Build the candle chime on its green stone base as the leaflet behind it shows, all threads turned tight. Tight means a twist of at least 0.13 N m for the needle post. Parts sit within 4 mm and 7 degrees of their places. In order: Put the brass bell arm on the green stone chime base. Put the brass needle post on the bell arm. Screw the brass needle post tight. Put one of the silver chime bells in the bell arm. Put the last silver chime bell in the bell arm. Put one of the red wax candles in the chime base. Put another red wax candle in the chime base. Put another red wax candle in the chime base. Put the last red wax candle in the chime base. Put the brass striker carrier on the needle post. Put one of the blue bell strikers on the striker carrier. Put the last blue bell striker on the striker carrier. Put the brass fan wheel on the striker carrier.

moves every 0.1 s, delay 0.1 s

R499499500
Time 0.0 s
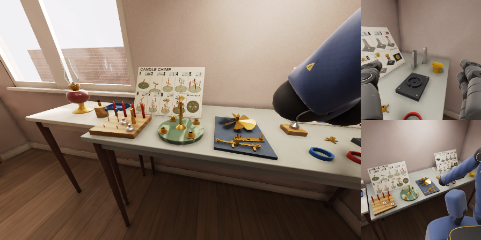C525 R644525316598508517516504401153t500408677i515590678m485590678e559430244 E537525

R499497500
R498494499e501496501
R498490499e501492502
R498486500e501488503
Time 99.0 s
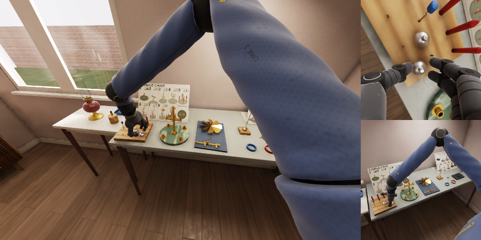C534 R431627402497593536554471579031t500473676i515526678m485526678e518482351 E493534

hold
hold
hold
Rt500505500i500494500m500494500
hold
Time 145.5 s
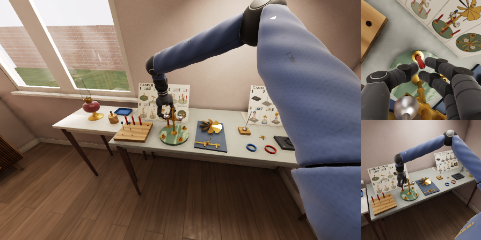C535 R476613425508599514588487545008t500483676i515517679m485507675e556490361 E493534

Ri500504499m500512502
Ri500501500
R499497499m500503501
R499491499
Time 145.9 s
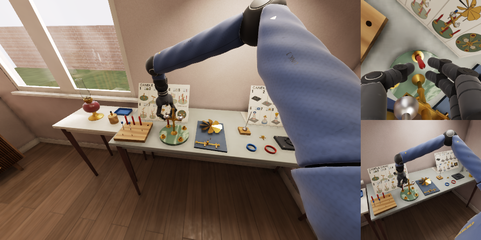C535 R476613425508599514588487545024t500476676i515523678m485521677e556490361 E493534

R497484499
R490480499m500501500
R481479500
R469481501
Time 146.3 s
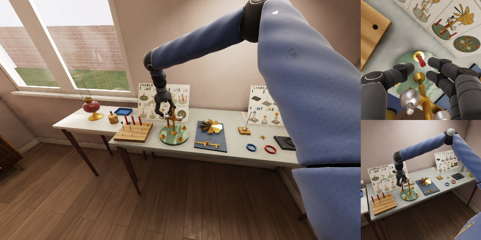C535 R473607426508599514588487545024t500476676i515523678m485522678e555488360 E493534

R460485502
R455491502499500500500
R452494503
R451497503
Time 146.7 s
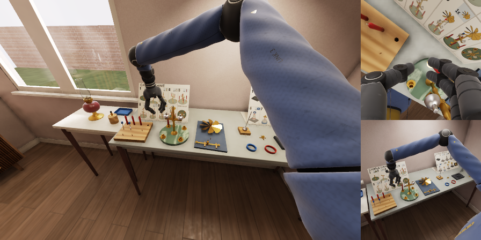C534 R456601427508599512588487546025t500476676i515523678m485522678e540487359 E493534

R452500502500500500500
R454503502
R458506502500500501500
R465508501500499501500
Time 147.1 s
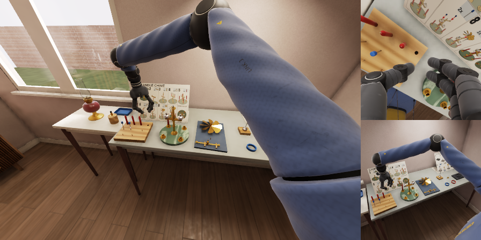C535 R436602429508599511588488546025t500476676i515523678m485522678e519493357 E493534

R473509501
R481509500
R488508499
R495504499
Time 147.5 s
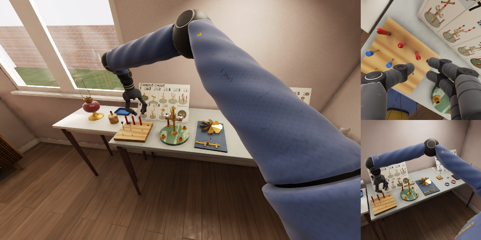C535 R425607430507599511588488546025t500476676i515523678m485522678e507499356 E493534

hold
hold
hold
R499499499
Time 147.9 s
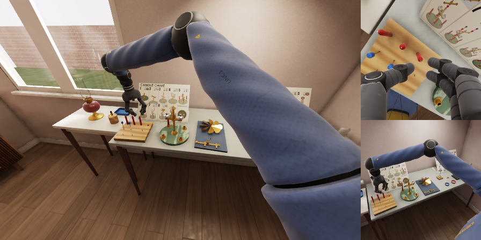C535 R424607430507599511588488546025t500476676i515523678m485522678e506500356 E493534

hold
R500504499
R500510500
R500515501
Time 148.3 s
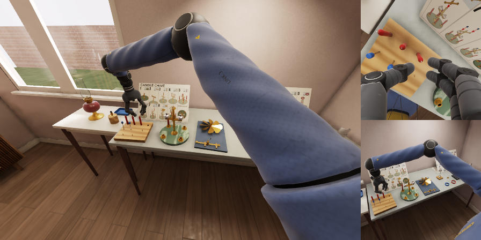C534 R424609430507599511588488546025t500476676i515523678m485522678e506500357 E493534

R500516501
R500515500
R500513499
R500509498500501500500
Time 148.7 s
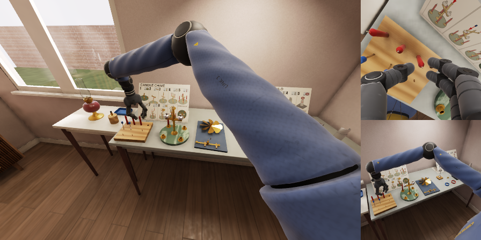C535 R424616431507599511588488546025t500476676i515523678m485522678e505504358 E493534

hold
R500499499500500500500
hold
hold
hold
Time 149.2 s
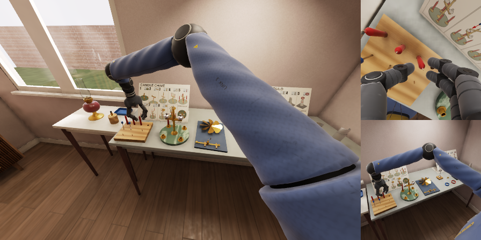C535 R424618431507599511588489546025t500476676i515523678m485522678e505506359 E493534

hold
R501499499
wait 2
Ri500499500
Rt500504500i500495500m500496500
hold
Ri500495500m500496500
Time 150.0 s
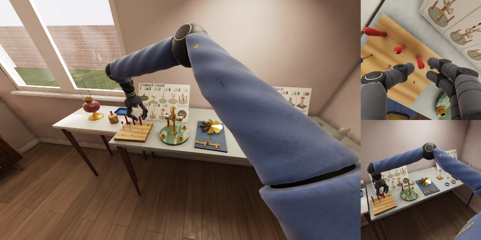C535 R425618431507599511588489546023t500476676i515522678m485522678e506506359 E493534

Rt500504500i500495500m500496500
Ri500495500m500496500
Rt500504500i500495500m500496500
Rt500504501i500495500m500496500
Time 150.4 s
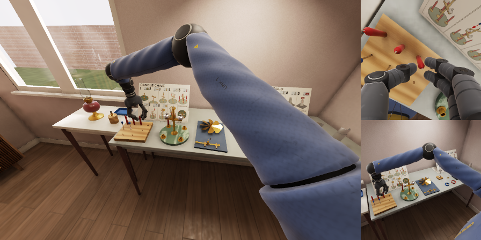C535 R425618431507599511588489546012t500481676i515516678m485517678e506506359 E493534

Ri500495500m500496500
Rt500499500i500500499m500496500
Ri500500499m500495500
Rm500495500
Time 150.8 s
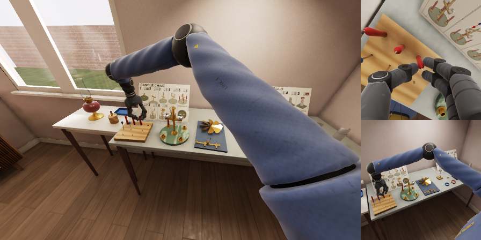C535 R425618431507599511588489546007t500484677i515513679m485512678e506506359 E493534

Rt500501500m500499500
Rt500506499i500496499m500498499
Rt500510496i500492497m500496497
Rt500512495i500490496m500493496
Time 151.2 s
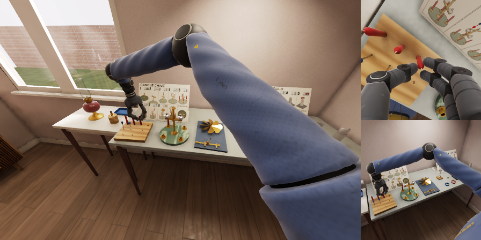C535 R425618431507599511588489546005t500483677i515513678m485509678e506506359 E493534

Ri500490496
Ri500489496m500496499
Ri500488496
hold
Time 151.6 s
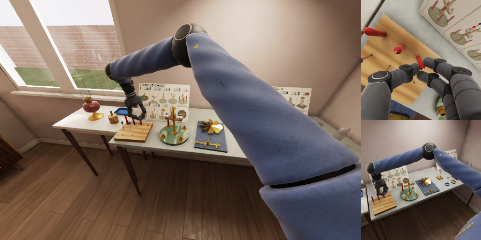C535 R425618431507599511588489546000t500487675i515513678m485502675e506506359 E493534

hold
R500495498
R500490498
R499486499
R499484499
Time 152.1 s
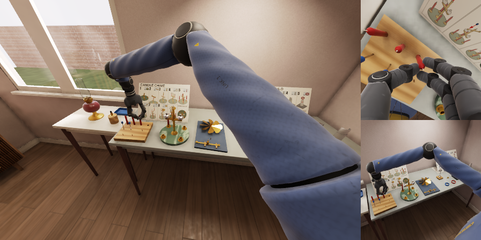C535 R425616431507599511588489546000t500487675i515513678m485502675e506505359 E493534

R500479499
R500472499
R502462500500501500500
R504455500500503500500
